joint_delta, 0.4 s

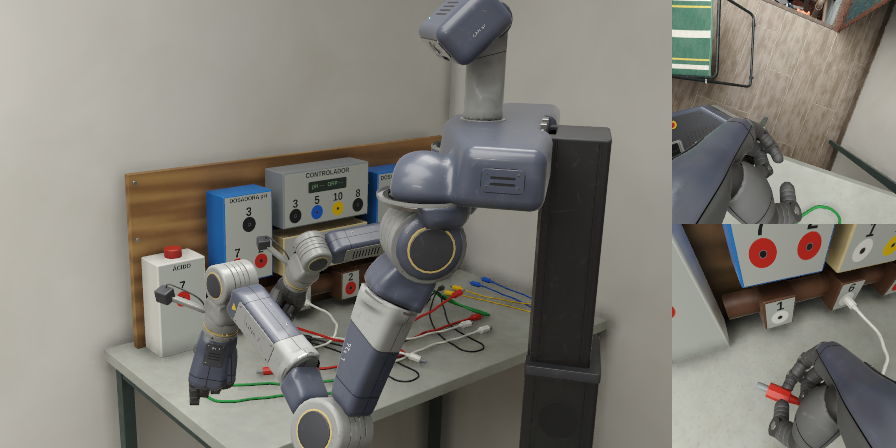R joints 66 56 -103 99 19 -75 132, 519 -290 87, 42 32 -85, 26 -94 -22, 2, tips 18 34 106, 18 58 108, 7 45 63, -10 43 55, -22 42 51. L joints 25 27 -50 100 21 -97 144, 498 69 130, 44 -66 -60, 9 -63 77, 13, tips 17 -27 106, 17 -67 108, 6 -43 74, -10 -40 66, -22 -39 59. Torso joints 643. Base. Camera -107 1266 769, 27 -93 -26, -96 -29 1

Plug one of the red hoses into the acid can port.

R326480702389615373647498t504528480i507474479m500500500r500500500l500500500 L501498499500499502499501t500500500i500500500m500500500l501500500 T501 B500500500
